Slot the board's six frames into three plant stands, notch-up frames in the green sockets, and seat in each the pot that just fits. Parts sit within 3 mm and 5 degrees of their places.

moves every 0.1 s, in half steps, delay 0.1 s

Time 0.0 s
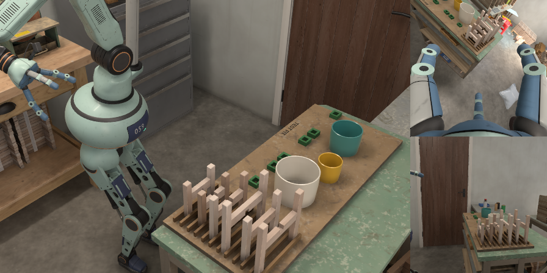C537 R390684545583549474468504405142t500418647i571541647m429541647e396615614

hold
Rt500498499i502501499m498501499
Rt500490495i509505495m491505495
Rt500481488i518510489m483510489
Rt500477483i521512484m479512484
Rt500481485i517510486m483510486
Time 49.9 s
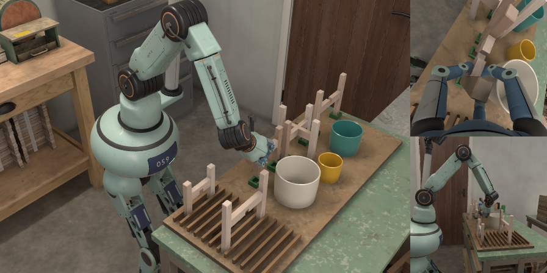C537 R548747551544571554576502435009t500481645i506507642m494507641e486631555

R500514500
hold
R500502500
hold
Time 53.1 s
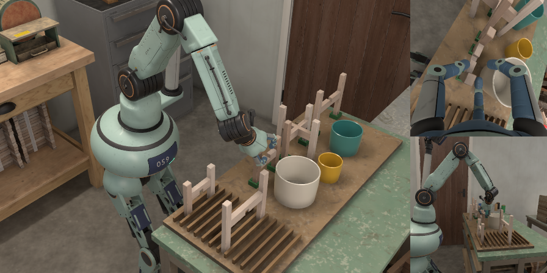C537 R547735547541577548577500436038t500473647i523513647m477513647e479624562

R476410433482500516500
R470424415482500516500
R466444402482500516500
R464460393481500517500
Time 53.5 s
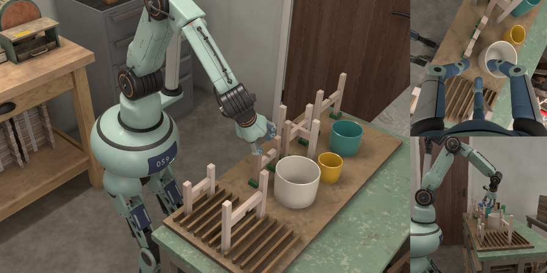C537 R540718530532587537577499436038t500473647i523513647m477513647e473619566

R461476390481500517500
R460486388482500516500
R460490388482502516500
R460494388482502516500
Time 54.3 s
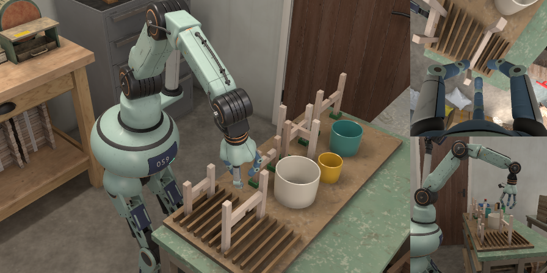C537 R524713484512598514576500435038t500473647i523513647m477513647e475629549

R490528474
R498532491499500501500
R500524500
R501516501
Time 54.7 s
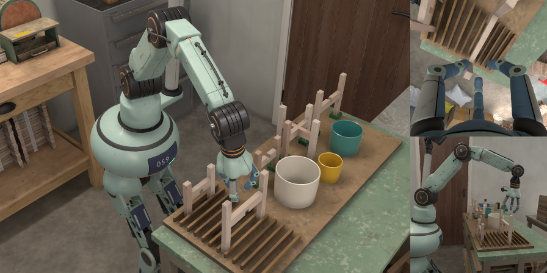C537 R522719480511599513576500435038t500473647i523513647m477513647e476631546

R501508501
hold
R500500500
hold
R500504500
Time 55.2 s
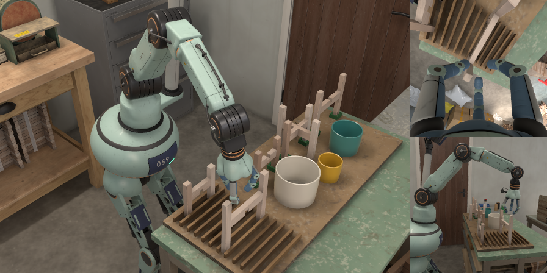C537 R522720481511599513576500435038t500473647i523513647m477513647e476632546

R500522500
R500544500501500499500
R501566499
R500582500
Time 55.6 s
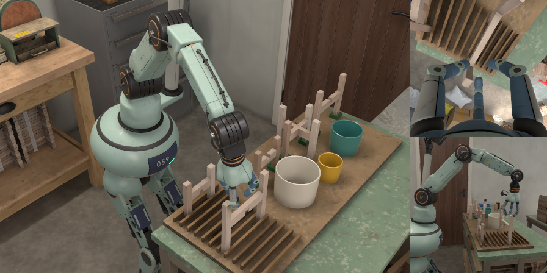C537 R523729480512598513576500435038t500473647i523513647m477513647e477634544

R500582500
R500572500t500504500i497498500m503498500
R500554500500502500500t500505499i494496498m507496498
R499538501t500503500i497498500m503498500
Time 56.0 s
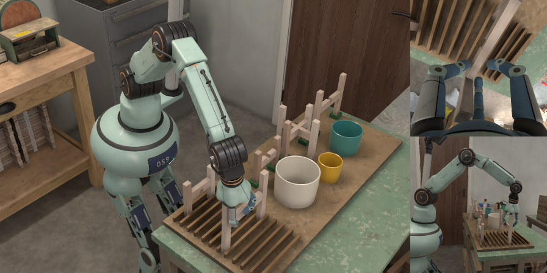C537 R522745481512598514576500435032t500476646i520512646m479512646e479639539

R499518501t500505498i493496497m507496497
R500506500t500500501i501500500m500500501
Ri502501501m498501501
Rt500498501i494497502m502499502
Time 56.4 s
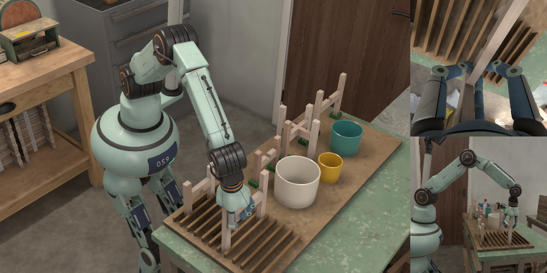C537 R522747481512598513575500434028t500477647i519511646m482511646e480640539

hold
Ri496497500m505497500
Ri500499499m506497499
Rt500509497i490493494m510494494
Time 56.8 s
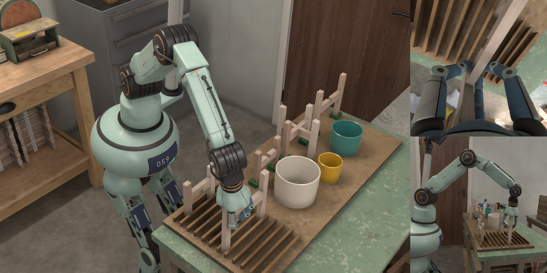C537 R522747481512598513575500434021t500477647i514508647m486508647e480640539

Rt500517492i479488487m519489487
Rt500523488i473484480m524485481
Ri481485485m518486486
R500494500m516486487
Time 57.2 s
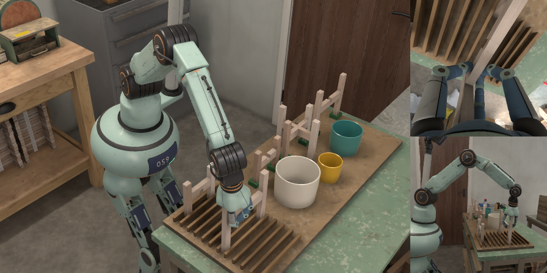C537 R522747481512598513575500434009t500480646i505506643m494506643e480640539

R500482500t500522489
R500468500i484485486
R500460500
R500460500t500522488i484484486m515485487
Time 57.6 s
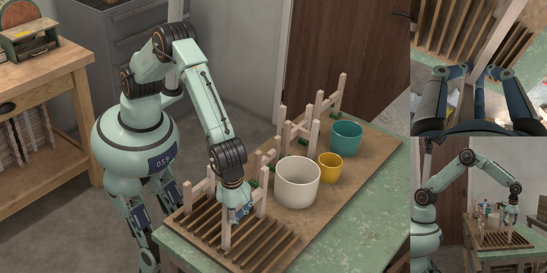C537 R522741481512598513575500434009t500480646i505506643m494506643e479638540

R500466500
R500478500
Ri485483486m514485488
hold
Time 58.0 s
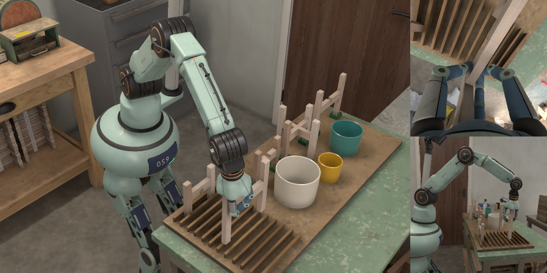C537 R522736481512598513575500434008t500480646i505506643m494506643e478636542

hold
R500478500
R501454504500502500500i486483487m513484489
R507428517500508500500
R517408531500512500500
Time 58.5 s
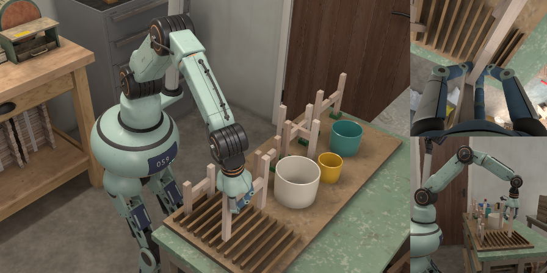C537 R523730481512598513574500433008t500480646i505506644m494506643e477632545

R528406550501518499500
R537416569501522499500
R544432584501526501500i487483487m512484489
R548446591501528501500
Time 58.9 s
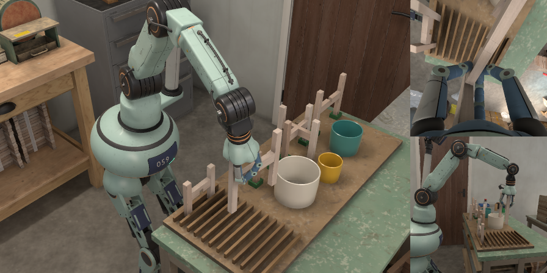C537 R530711494514598511564499423008t500480646i506505644m494506643e474623559

R554460597501528499500
R555470601501530499500
R555480604501530499500t500523487i488482488m510484490
R555488604501528499500
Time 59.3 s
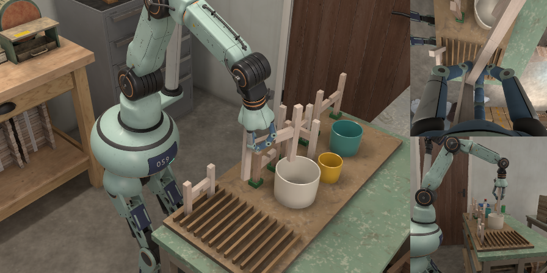C537 R541703515516599507545500411008t500480646i506505644m494506643e472617572

R556492605501530499500
R556494603501530499500
R557494604501530499500
R557494607501530499500
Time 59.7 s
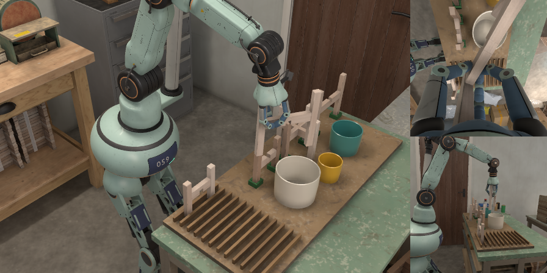C537 R554701538517598504524499403008t500479646i506505644m494505643e471615580

R555494604501530499500i489482488m509484490
R556494603501530499500
R559494606501530499500t500524487i490482489m509484491
R557494607501530499500
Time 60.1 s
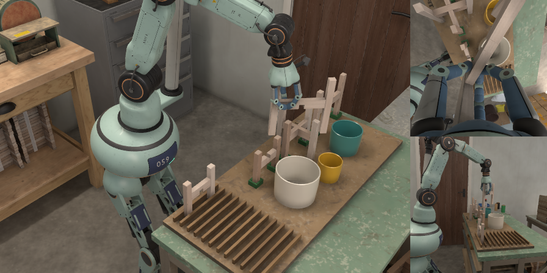C537 R568700565517598499499499400008t500479646i506505644m494505643e474615585

R555494604503528497500
R557494607503530497500
R557496604501530499500t500525486i491482489m508484491
R557496604501530499500
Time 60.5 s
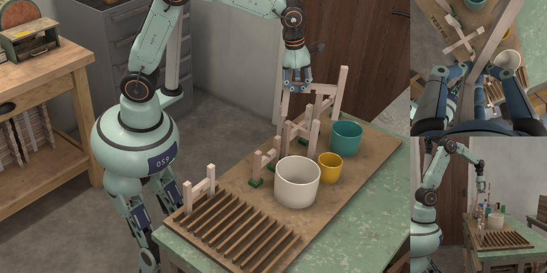C537 R578699585517598496480500402008t500479646i506505644m494505644e483618590

R557494604501530499500
R557494607501530499500i492482490m507484492
R557496607501530499500
R557500604501530499500
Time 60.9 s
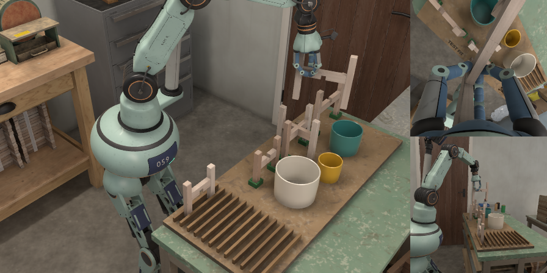C537 R590698608516599493458500409008t500479646i506505644m494505644e497625599

R557508604500528500500
R556520600499524499500
R551538591500520497500
R541558576501518499500
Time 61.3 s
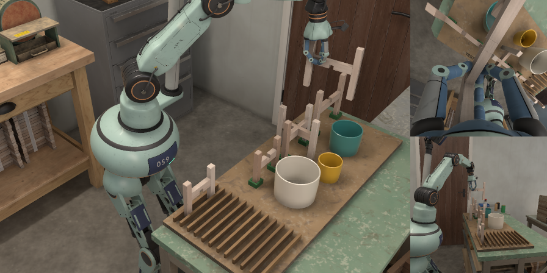C537 R602701631514599490441499419008t500479646i506505644m494505644e512639612

R527580548501512499500
R514598525500506497500
R504604507
R500598500
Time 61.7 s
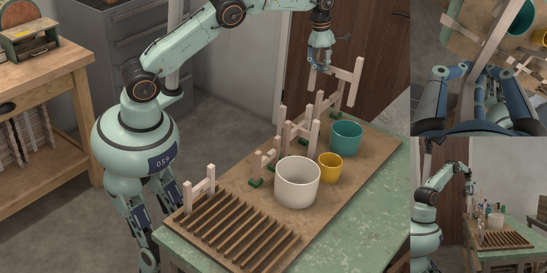C537 R607720640513598489435500424008t500479646i506505644m494505644e518648617

R499578499
R500554500
R500532500500500500500
R500520500t499526485i493481490
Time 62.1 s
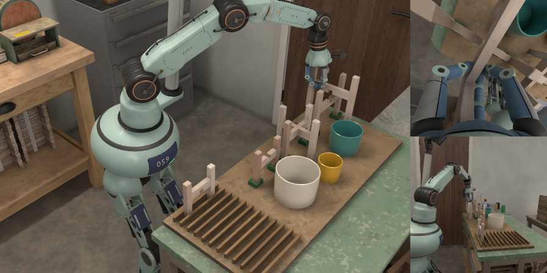C537 R607735640513599489435500424008t500479646i506505644m494505644e520651617

R500510500
R500504500
hold
R500500500
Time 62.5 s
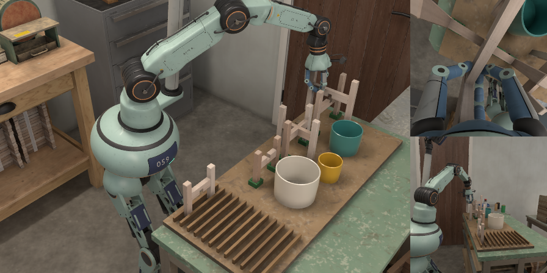C537 R607737640513599489435500424008t500479646i506505644m494505644e520651617

hold
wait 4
R497502500499502499500
R496506501499504499500
R497514503
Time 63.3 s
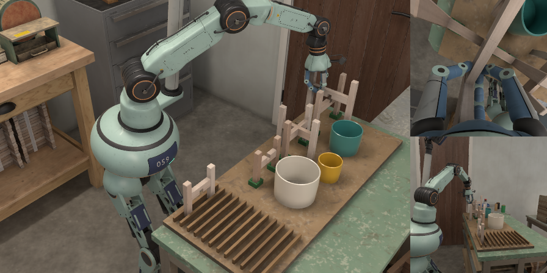C537 R607738640513598488434500425008t500479646i506505644m494505644e520651618

R499526501
R500532500
R500534500
R500528500
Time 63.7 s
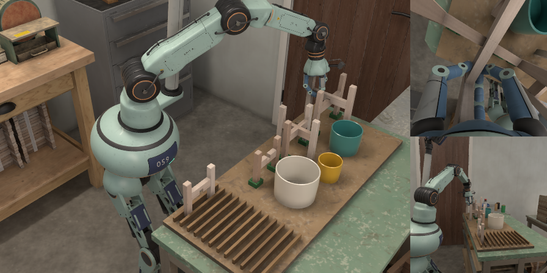C537 R607745640513598488433500425008t500479646i506505644m494505644e521653618

R500518500
hold
hold
Rt500520489i492489493m507492494
Rt500507497i498495498m502496498
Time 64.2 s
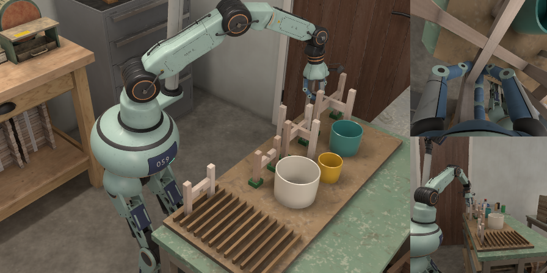C537 R607747640513598488433500425010t500478646i506505644m494506644e522654618

Rt500499500i501500500m499500500
Rt500499500i501500500m499500500
R499500501t500498500i503501500m497501500
R497502503t500496500i506502500m494502500
Rt500492500i516508501m485507502
Rm485507502
